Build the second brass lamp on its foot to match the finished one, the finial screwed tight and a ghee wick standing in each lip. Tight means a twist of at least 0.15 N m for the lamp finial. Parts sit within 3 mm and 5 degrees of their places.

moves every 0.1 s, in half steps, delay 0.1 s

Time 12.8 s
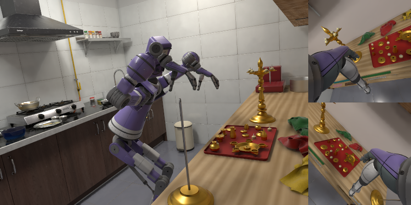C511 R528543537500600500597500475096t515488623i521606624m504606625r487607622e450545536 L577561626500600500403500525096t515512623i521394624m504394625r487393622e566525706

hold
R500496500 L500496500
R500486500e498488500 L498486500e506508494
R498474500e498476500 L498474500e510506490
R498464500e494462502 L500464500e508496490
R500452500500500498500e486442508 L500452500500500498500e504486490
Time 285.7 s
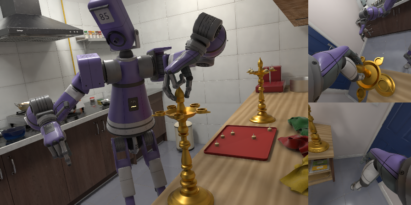C511 R413579447524597509533500405052t515501625i515593626m506543574r490540566e362566525 L515533436501600500597499523027t513475624i524432626m506433625r490458556e553506507

L502502502500392500500i500497500m500498499
L500498500500386502500e545466549
L500498502500388502500t500501500m500500499
L500498502498390502500r500500502
L498500500498390500500t501501500r500501505
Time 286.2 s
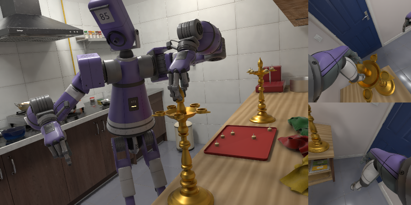C511 R413579447524597509533500405052t515501625i515593626m506543574r490540566e362566525 L516533437500600501530499595032t514476624i524428626m506430625r490458556e565499519

L500500498500386500500
L500500498500388498500m500499500r500501505
L500500500500402498500i500501499r500501504e439470458
L500498500498418498500t500497500i500506499m500502500r500500505
L500498500500454498500t500495500i500506500m500504501r500500503
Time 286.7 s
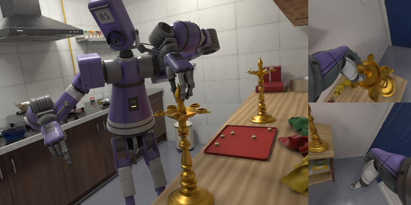C511 R413579447524597509533500405052t515501625i515593626m506543574r490540566e362566525 L516533437499600500440500580033t515477624i524429625m506429625r490460564e553492510

hold
L500500502502500500500t501501500i500505500m500504500
L500500502500504500500i500500499m500505500
L500500500m500505500
L500500500500510500500m500505500
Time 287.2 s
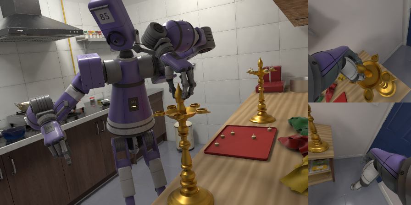C511 R413579447524597509533500405052t515501625i515593626m506543574r490540566e362566525 L516533437500600500431500572027t515477624i524433626m506436625r490460566e551492510

L500500500500540500500t500498500i500501500m500501500
L498502500502574500500t500493499i499504500m500502499r500500499
L498502502502600500500t500492499r500500497e561524544
L498500502500614502500t500494499m500502498
L496498502500616502500t500495499i500506499m500503499r500500497
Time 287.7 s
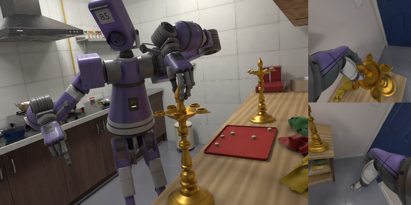C511 R413579447524597508533500405052t515501625i515593626m506543574r490540566e362566525 L516534437501600501481499598024t516473624i523432626m506437625r490460564e563497517

L496498500500612502500t500494499i500508498m500505498r500500497
L494498502500604502500t500493498i499510497
L492496504500590502500t500492498i499511497r500500497e490524486
L492496506500562502500t500491497m501504498r500500497e488512486
L492496508500528502500t499492498i499512497
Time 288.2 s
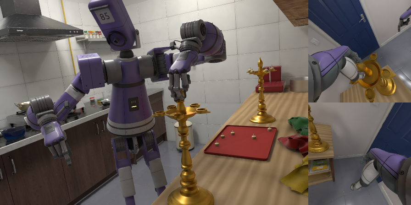C511 R413579447524597509533500405052t515501625i515593626m506543574r490540566e362566525 L517534436501600500561500580021t516471624i524432626m505439625r490460560e565504518

Lt499489497i499513497m501505498r500499498
Lr500499498
Lt499488497i498514496m500506498
Lt501478492i497518494m500511495r500498499
L494496510502502500500t502470488i497522492m500514493
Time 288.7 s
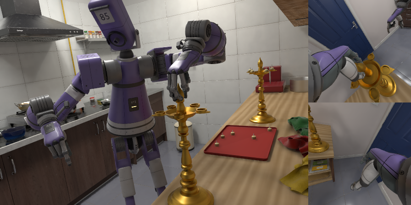C511 R413579447524597509533500405052t515501625i515593626m506543574r490540566e362566525 L516534436500600499569501572019t516471623i524433626m506440625r490458556e564505517

L494496510502504500500t502470488
L494496510502506500500t502469488i497523492m499514493
L492496508502522500500m499515493
L492496510502542500500
L494496510502560500500i496524491r500500499
L494496510502572498500
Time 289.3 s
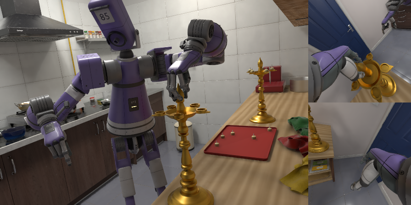C511 R413579447524597509533500405052t515501625i515593626m506543574r490540566e362566525 L516534436500600499582501557018t516470624i524433626m506441625r490457556e560507513

L494496510502572500500
L494496512502564500500
L496496512502542500500t499469487m500512494
hold
hold
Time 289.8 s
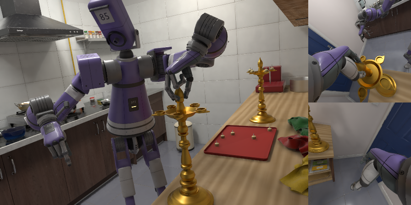C511 R413579447524597509533500405052t515501625i515593626m506543574r490540566e362566525 L515534435499600499599501511017t519470624i522433626m506443624r490457555e549506505

hold
Lt498473490i499521493m500508496
Lt499489497i500509498m500504499
Lt500501500i500499500m500499500
Lt501501500m500499500
Lt501502500i499498500m500498500
L500496510504502498500t501502500i500499500m500498500
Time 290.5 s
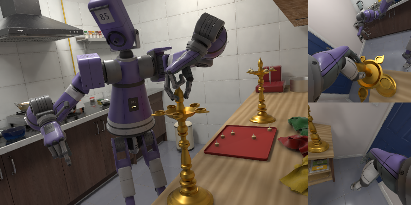C511 R413579447524597509533500405052t515501625i515593626m506543574r490540566e362566525 L515534436499600499599501511022t517472624i522430626m505441625r490457555e549506505

Lt500504499i500497499m501495499r500500501
Lt499509500i501491499m501486499r500502505
Lt498508500i502490499m502485498r500503506
Li502495500m502486499r500503507
L500500502500498500500i501502500m501495500r500501506
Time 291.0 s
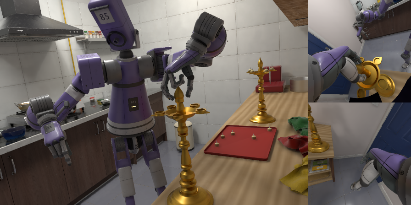C511 R413579448524597508533500405052t515501625i515593626m506543574r490540566e362566525 L515533437499600500599501510045t516481624i523420625m506423624r490460561e549506505

L500494500500478498500m500501500e526494517
L500482500502452498500i500503500m499504501
L502470502500428500500r500500501
L502468502500412500500
L500464500498408500500m500501500e549466550
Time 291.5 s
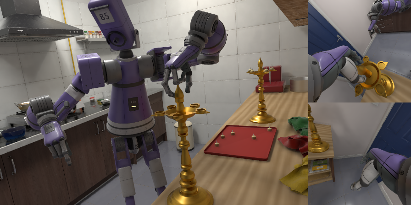C511 R413579447524597509533500406052t515501625i515593626m506543574r490540566e362566525 L516528437501600501584499555043t516482624i524424625m506424625r490460566e560503513

L498464500498406502500
L498462500498404502500
L500464500500406502500
L500466500500414500500
L500470500500426500500e478450499
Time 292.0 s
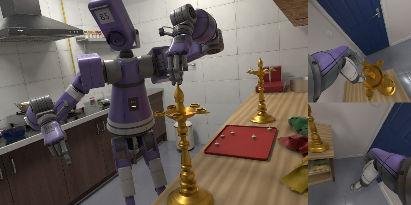C511 R413579447524597509533500405052t515501625i515593626m506543574r490540566e362566525 L516520437500600500523500597042t516482624i524424625m506425625r490460566e563494519

L498482500500454500500
hold
L500500500500496500500
hold
hold
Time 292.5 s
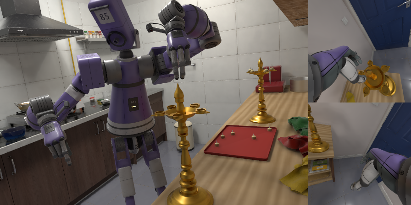C511 R413579447524597509533500405052t515501625i515593626m506543574r490540566e362566525 L516517437500600500495500600042t516482624i524424625m506425625r490460566e560487519

hold
Lt500502501i500497501m500502499
Lt499510502i498488502m499516490
Lt499521501i495481501m499526475
Lt500525499i493476498m500528459
Lt500521497i494481496m501516461
Li498489497m500506476
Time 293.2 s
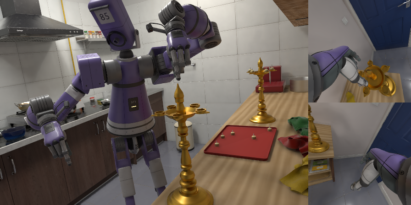C511 R413579447524597509533500405052t515501625i515593626m506543574r490540566e362566525 L515517437500600500495500600062t515504625i518401626m505454592r490460566e560487519

Li498496499m501502492
Lm500500496
hold
hold
Le500518492
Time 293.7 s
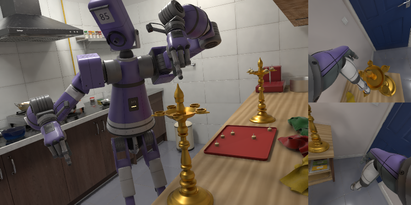C511 R413579447524597509533500405052t515501625i515593626m506543574r490540566e362566525 L515517437500600500495500600071t515512623i515396624m506456574r490460566e560487519

Le501544482
Le499558476
L500502498e493564472
Le489562474
Le483558473
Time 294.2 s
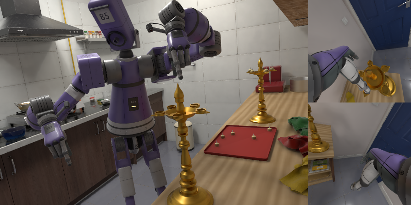C511 R413579447524597509533500405052t515501625i515593626m506543574r490540566e362566525 L515517437500600500495500600071t515512623i515396624m506456574r490460566e559501513

Le479558473
Le473560473
Le469554473
Le463552475
Le459550475
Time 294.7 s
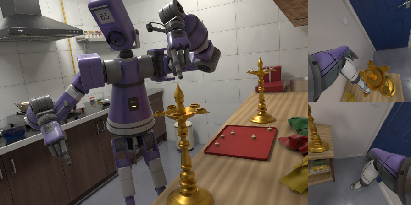C511 R413579447524597509533500405052t515501625i515593626m506543574r490540566e362566525 L516517437500600500495500600071t515512623i515396624m506456574r490460566e552516506

hold
Le486514494
hold
hold
hold
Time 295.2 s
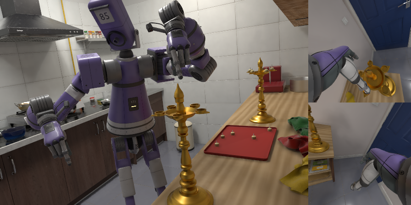C511 R413579447524597508533500405052t515501625i515593626m506543574r490540566e362566525 L516517437500600500495500600071t515512623i515396624m506456574r490460566e548520504

hold
hold
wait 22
L514506510500500504500t500495501i500501500e520504513
L529516521500498508500t500491501i500505501e545510529
L553528538498496512500i500505501e572518552
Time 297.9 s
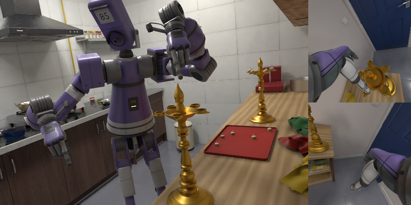C511 R413579447524597509533500405052t515501625i515593626m506543574r490540566e362566525 L516517437499600500495500600070t515511623i515397625m506456574r490460566e549520505

L570538552498496516500t500494501e582536571
L588546565497494522500t500485502i500512501m500500498r500499498
L598552573497492526500t500495500i500497498m501500500r500500501
L602554575497492526500i500500498m500500501r500500501
L600556579497494524500t500501500i499491499m500500501r500500501
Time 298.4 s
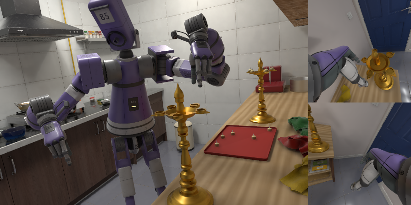C511 R413579447524597508533500405052t515501625i515593626m506543574r490540566e362566525 L535527451483599497490502599045t515495625i515414628m506456573r490459565e569531524

L596556581497494524500t500486500i500509500m500500498r500500498
L591556585497492524500t500496500i500495499m500501500r499500500
L587556589497492526500t500499499i500501498m500500501r500500501
L579554592497492524500t500501499i500502498r500500501
L569552594500484514500i500507499e490534620
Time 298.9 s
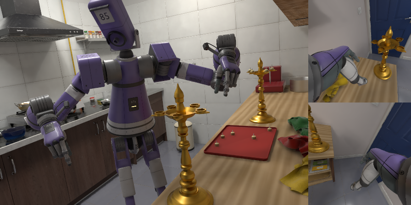C511 R413579447524597508533500405052t515501625i515593626m506543574r490540566e362566525 L561543475460591491482502598044t515492625i515409626m506457574r490460566e581543568

L561552596504474502500t500494500i500503500m500500499e469556597
L557554602506468496500t500499500i500501500m500500499e455562591
L555554612508464492500t500496500i500505500e445560592
L549556616508462490500t500497500i500505500e435562584
L542556619510462490500i500506500m500500501e424562580
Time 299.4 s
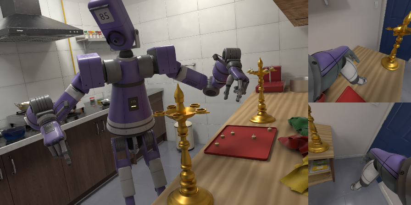C511 R413579447524597509533500405052t515501625i515593626m506543574r490540566e362566525 L577556502464591482458501591036t515488624i515416625m506456574r490460566e569559593

L536554617510462490500t500497500i500505500
L532554619510460490500t500497500i500506500
L528562619510458490500t500497500i500505500
L524562617508456490500t500497500i500505500
L523568615510454490500t500496500i500505500
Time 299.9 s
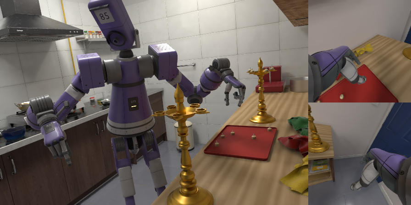C511 R413579447524597509533500405052t515501625i515593626m506543574r490540566e362566525 L586569529478595478431501573028t515483624i515424626m506456575r490460566e550569609

L519572613512454492500t500496500i500505500
L517578613514452494500t500496500
L513580610514450496500t500496500
L509582606516448498500t501494499i501507499m500500499r500500499
L507584600516448498500t501500500i500501500r500500501
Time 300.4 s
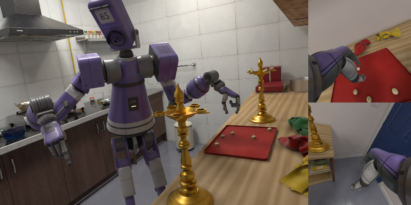C511 R413579447524597508533500405052t515501625i515593626m506543574r490540566e362566525 L592589562495598482406501534020t515478624i515430626m506456575r490460566e516575619

L503580588514452498500t500499500r500500501
L500572576512456498500r500500501
L498556556510466498500t499500500m500500501
L497538534508478498500r500500499
L498522516504488500500
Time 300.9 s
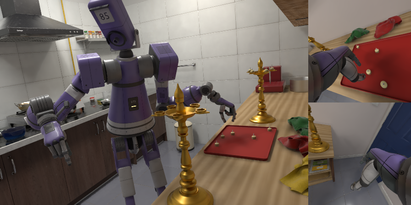C511 R413579447524597508533500405052t515501625i515593626m506543574r490540566e362566525 L594605582502600492400502498018t515476624i516431626m506456574r490460567e502578615

L498512506502494500500
hold
hold
L500502500
hold
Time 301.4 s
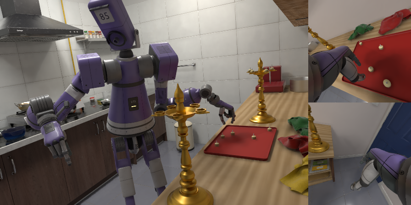C511 R413579447524597509533500405052t515501625i515593626m506543574r490540566e362566525 L594607584503600493400502494018t515476624i516431626m506456575r490460566e501579614

hold
hold
L504506492
L511514482
L517526473
L519534471
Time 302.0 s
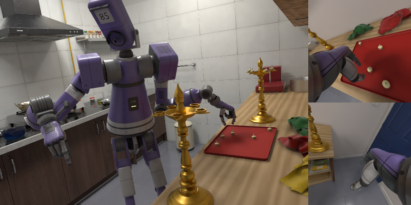C511 R413579447524597508533500405052t515501625i515593626m506543574r490540566e362566525 L595609582502600493400502494018t515476624i516431626m506456575r490460566e502580613

L513542480
L506544490t500498500i499503500
L500540498t500496500i499505500
L500532498t500496500i500506500
L500516500t500496500i500506500
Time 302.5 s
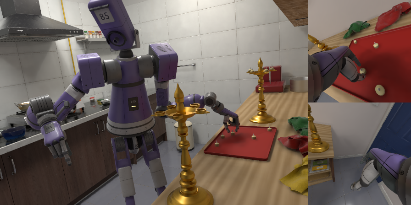C511 R413579447524597509533500405052t515501625i515593626m506543574r490540566e362566525 L597619578502600493400502494015t515475624i515433626m506456575r490460566e503583608

Lt500496500i501506500
Li501506500
Lt501500500i500503499
L500500500t501495499i501507498m500500499r500500499
Lt501488497i502511496m500500497r500500497
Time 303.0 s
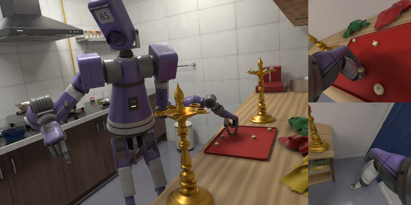C511 R413579447524597509533500405052t515501625i515593626m506543574r490540566e362566525 L597621578502600493400502494010t515472625i515439626m506456575r490460566e502583607

Lt501485495i502513495
Lt501485496m500500497r500500497
Lt501485496i502514496m500500497r500500497
Li502514496m500500497
Lm500500497r500500497
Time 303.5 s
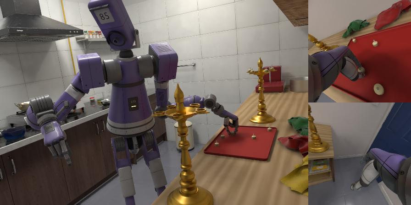C511 R413579447524597509533500405052t515501625i515593626m506543574r490540566e362566525 L597621578502600493400502494008t515471624i516440625m506456571r490460562e502583607

hold
Lm500500497r500499497
hold
hold
L500484500m500500497r500499498
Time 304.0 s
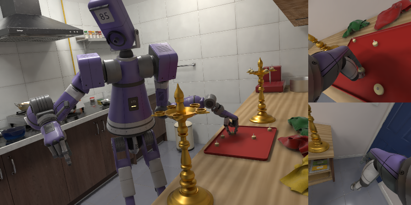C511 R413579447524597509533500405052t515501625i515593626m506543574r490540566e362566525 L597621578502600493400502494008t515470624i515440626m507456566r490459558e502583607

L500466500
L502438494
L502422484m500499498r500499499
L505426458500512502500
L508442434500522502500
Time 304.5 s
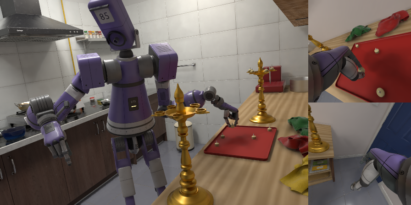C511 R413579447524597508533500405052t515501625i515593626m506543574r490540566e362566525 L598608575503600493400502495008t515470624i515440626m507455563r490457556e506582609

L511452414500530502500e578490512
L513454402500532500500e588486509
L513454398500532500500
L513454396498532500500
L513454398500534500500
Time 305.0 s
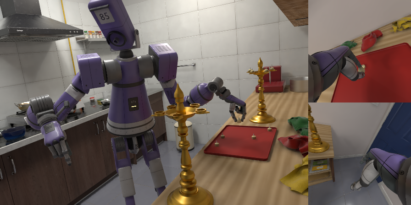C511 R413579447524597508533500405052t515501625i515593626m506543574r490540566e362566525 L601594548500600493403502525008t515470624i515440626m507455563r490457555e531580607

L511454400500532500500
L509454398498532500500
L507454398498532502500
L503454398498532500500
L499452398500532500500
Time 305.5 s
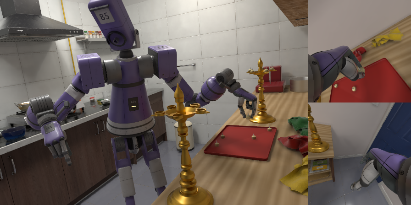C511 R413579447524597508533500405052t515501625i515593626m506543574r490540566e362566525 L603582522498600493415501552008t515470624i515440626m507455563r490457555e553575593

L493452398500532500500
L489452400498530500500
L485452399498528500500
L479452397498526500500
L473454399498520500500
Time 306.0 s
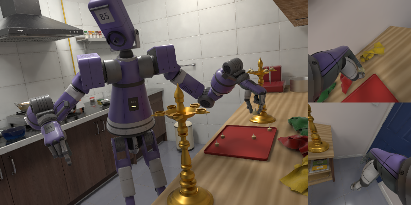C511 R413579447524597508533500405052t515501625i515593626m506543574r490540566e362566525 L599569495496600495431501572008t515470624i515440626m507455563r490457555e568565574

L469454401498516500500
L465452401498516500500
L461454401496516502500
L457456407498514502500
L451454406498514500500
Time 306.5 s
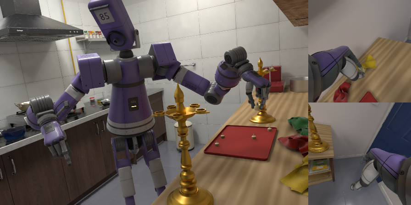C511 R413579447524597509533500405052t515501625i515593626m506543574r490540566e362566525 L590557470495600495442501581008t515470624i515440626m507455563r490457555e571556550

L449454406498514498500
L447456408498514500500
L447454408498512500500
L447454410498514500500
L443458412498514500500
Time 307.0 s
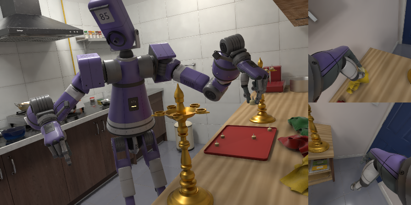C511 R413579447524597509533500405052t515501625i515593626m506543574r490540566e362566525 L576546446494600496452501588008t515470624i515440626m507455563r490457555e565546527

L437458414498516500500
L430462420498518500500
L422466428498520500500
L412470435498518500500
L408476445498514500500
